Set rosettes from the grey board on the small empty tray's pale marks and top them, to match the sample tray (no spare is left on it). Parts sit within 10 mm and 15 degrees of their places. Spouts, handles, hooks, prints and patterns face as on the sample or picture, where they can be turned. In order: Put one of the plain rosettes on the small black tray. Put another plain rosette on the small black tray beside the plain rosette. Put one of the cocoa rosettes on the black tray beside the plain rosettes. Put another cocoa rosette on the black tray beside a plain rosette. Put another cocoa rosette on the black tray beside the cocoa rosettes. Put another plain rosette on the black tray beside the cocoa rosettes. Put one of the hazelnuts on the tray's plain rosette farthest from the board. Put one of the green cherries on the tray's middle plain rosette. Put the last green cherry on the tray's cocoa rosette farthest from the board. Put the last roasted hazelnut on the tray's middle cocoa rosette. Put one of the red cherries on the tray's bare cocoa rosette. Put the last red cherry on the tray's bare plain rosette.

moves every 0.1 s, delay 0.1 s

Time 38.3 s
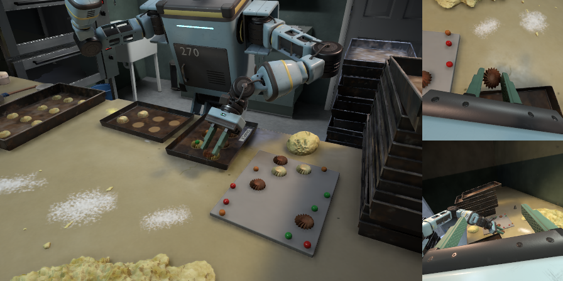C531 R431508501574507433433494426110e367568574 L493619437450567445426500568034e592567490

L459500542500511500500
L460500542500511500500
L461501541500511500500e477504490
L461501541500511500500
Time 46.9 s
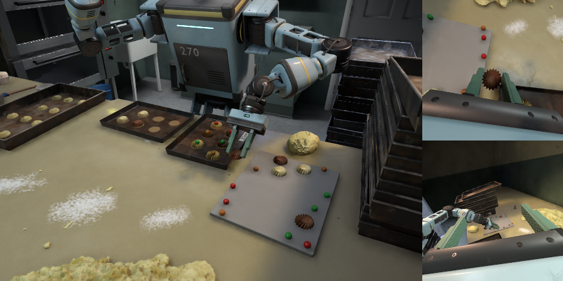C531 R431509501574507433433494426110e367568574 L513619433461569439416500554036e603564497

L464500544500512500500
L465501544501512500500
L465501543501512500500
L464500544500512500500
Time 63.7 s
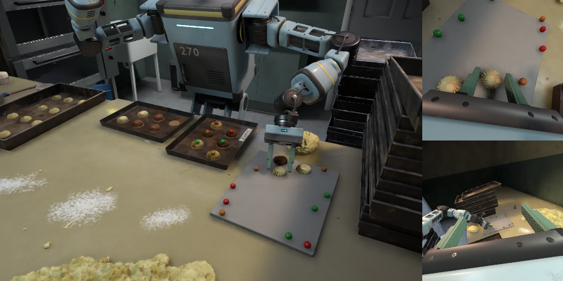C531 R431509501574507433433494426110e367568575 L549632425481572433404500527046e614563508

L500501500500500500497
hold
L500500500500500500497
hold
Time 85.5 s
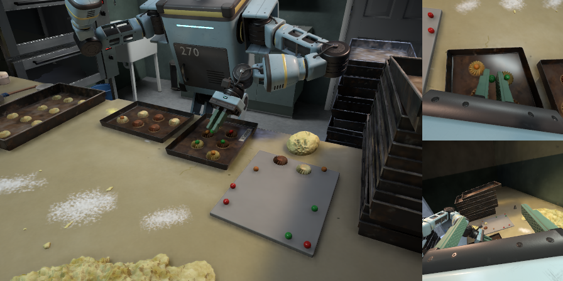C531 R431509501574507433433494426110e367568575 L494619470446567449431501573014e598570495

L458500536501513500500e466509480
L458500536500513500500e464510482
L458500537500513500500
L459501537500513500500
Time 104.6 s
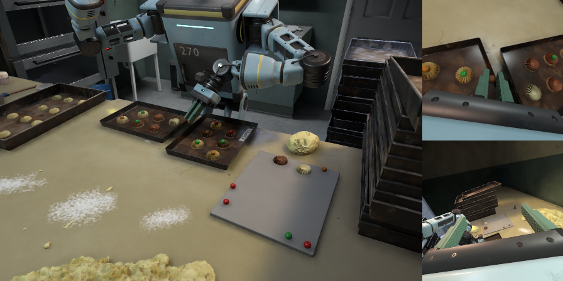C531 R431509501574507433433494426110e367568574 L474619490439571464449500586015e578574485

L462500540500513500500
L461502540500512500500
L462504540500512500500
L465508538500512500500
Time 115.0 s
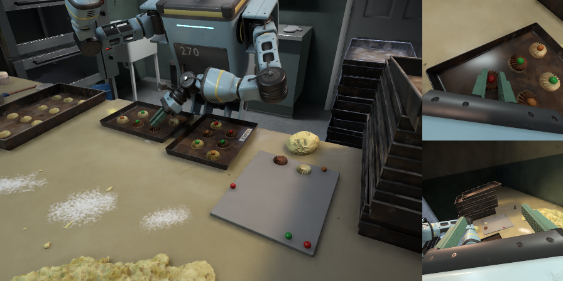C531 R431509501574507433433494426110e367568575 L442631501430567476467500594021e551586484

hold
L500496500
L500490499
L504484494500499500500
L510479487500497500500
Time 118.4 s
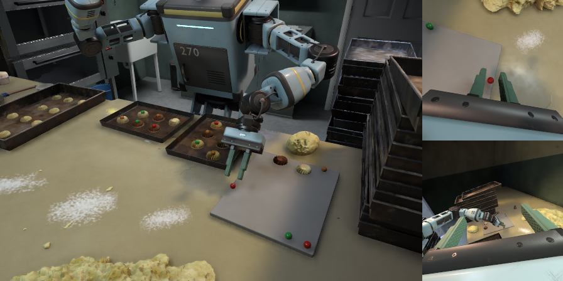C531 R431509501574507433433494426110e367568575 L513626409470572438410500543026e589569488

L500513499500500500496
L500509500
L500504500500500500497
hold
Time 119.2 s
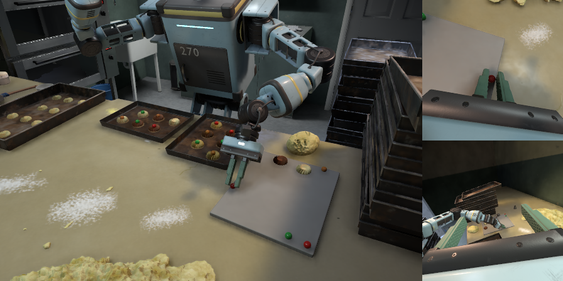C531 R431509501574507433433494426110e367568575 L513632408470572438410500543015e588571488

hold
hold
L500495500
L500490501
L497483506500502500500
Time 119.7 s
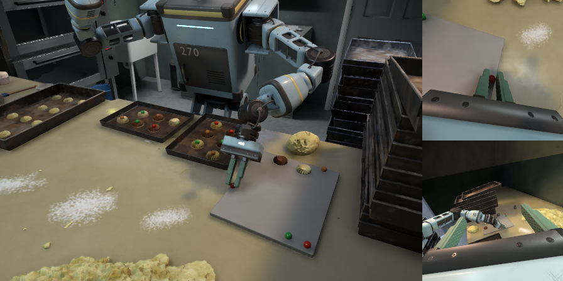C531 R431509501574507433433494426110e367568575 L513630408470572438410500543014e589570488

L492479515500504500500
L485479528500508500500
L479483540500512500500e512490505
L476489546500513500500e510492505
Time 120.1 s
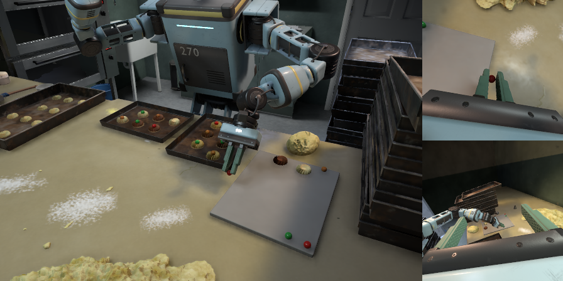C531 R431509501574507433433494426110e367568575 L508621418465572440414500552014e593566490

L475494548500514500500
L475498549500514500500
L474501549501514500500
L474500548501514500500
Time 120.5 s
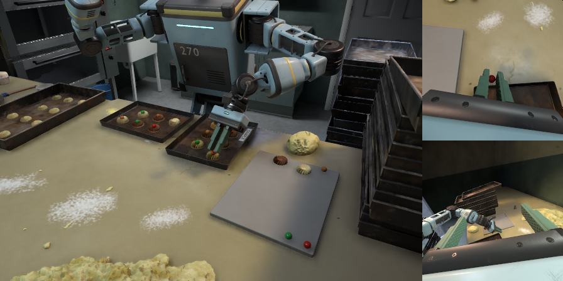C531 R431509501574507433433494426110e367568575 L498619439453572449427501568014e595565491

L474500550500515500500
L474501550500515500500
L474501549501514500500
L475500548501514500500
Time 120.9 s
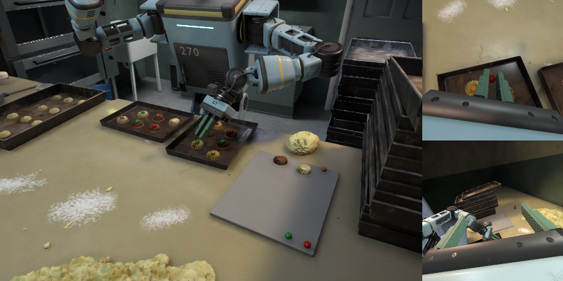C531 R431509501574507433433494426110e367568575 L486619461443572460444501583014e593567490

L475500549500514501500
L474500549500514501500e483504491
L474501549500514500500
L474502549500515500500
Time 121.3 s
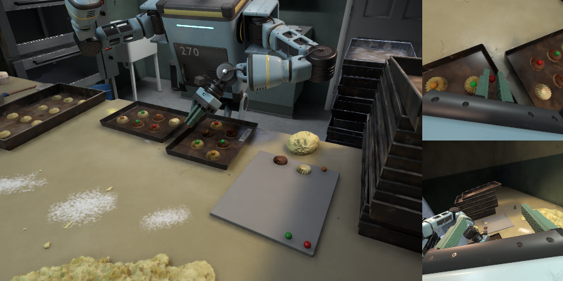C531 R431509501574507433433494426110e367568575 L476619483436572473462500593014e585569487

L475504550500515500500
L477507547500513500500
L479510542500512500500
L482513535501510500500
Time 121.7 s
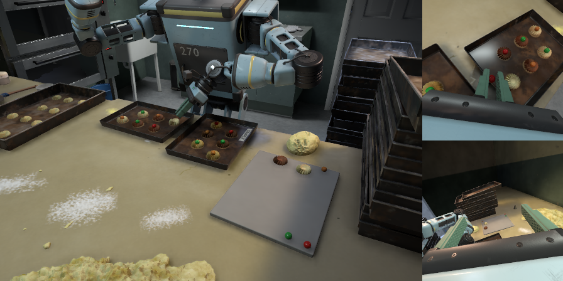C531 R431508501574507433433494426110e367568575 L465621504432572487482501598014e573575483

L486515527500508500500
L492517517500505500500
L496516508
L499512503500501500500
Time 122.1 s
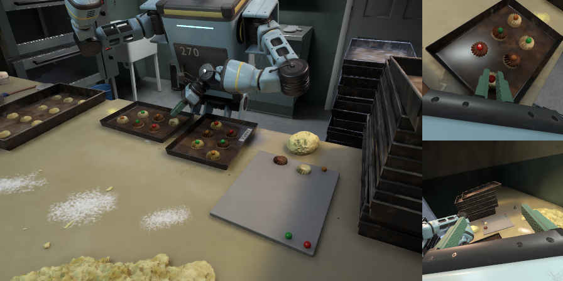C531 R431509501574507433433494426110e367568575 L460628514431572494492500600014e567581483

L500507501
L500504500
hold
hold
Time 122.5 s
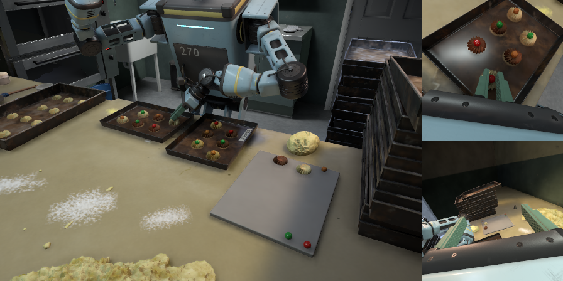C531 R431509501574507433433494426110e367568575 L460631515431572495493500600014e567582484

hold
L500499499500500500507
hold
hold
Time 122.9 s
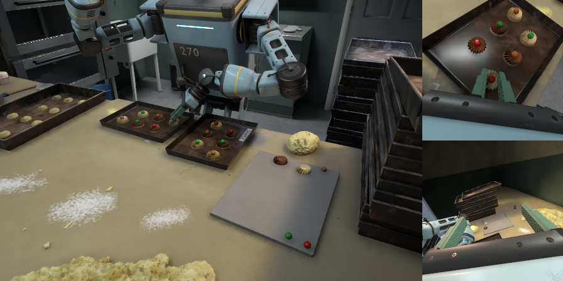C531 R431509501574507433433494426110e367568575 L460631514431572495493501600021e567582484

hold
L500498500
L500494500
L500486500
L501477499
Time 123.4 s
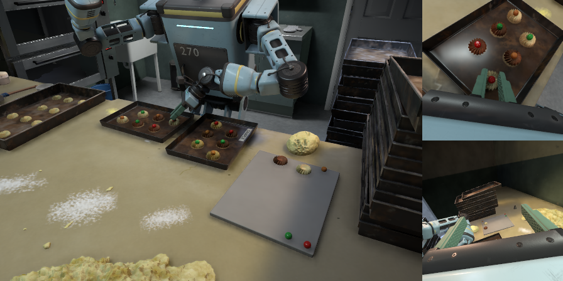C531 R431509501574507433433494426110e367568575 L460628514431572495493500600021e567580483

L503469497
L507461492
L512458486500500500540
L518461479501500500540
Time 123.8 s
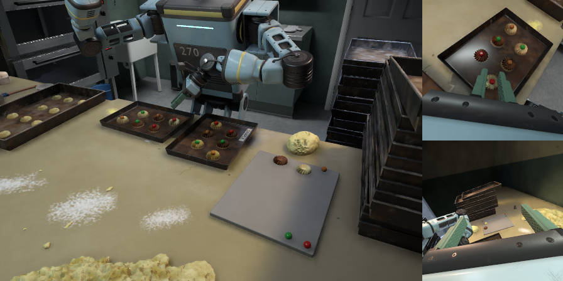C531 R431509501574507433433494426110e367568575 L463612511431572495493501600031e571568481

L524471473501500500540
L529484467500500500540
L530494466500500500540
L526499471500500500535
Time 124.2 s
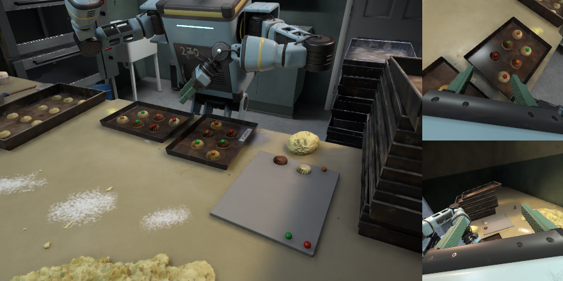C531 R431509501574507433433494426110e367568575 L475603497431572495493500600089e589559487

L519500478
L512501485
L507501491
hold
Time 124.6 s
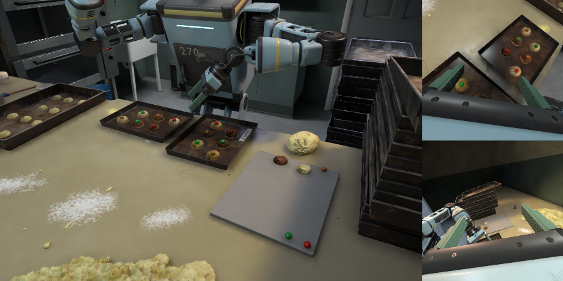C531 R431509501574507433433494426110e367568575 L481603490431572495493500600109e596558491

hold
L500500500
hold
hold
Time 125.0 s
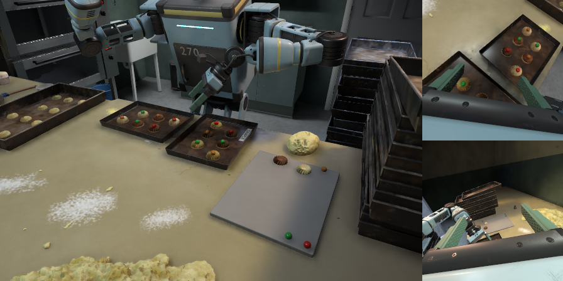C531 R431509501574507433433494426110e367568575 L481603490431572495493500600109e596558491

hold
hold
hold
hold
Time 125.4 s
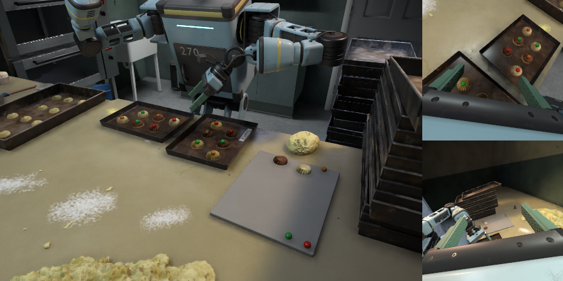C531 R431509501574507433433494426110e367568575 L481603490431572495493500600109e596558491

done
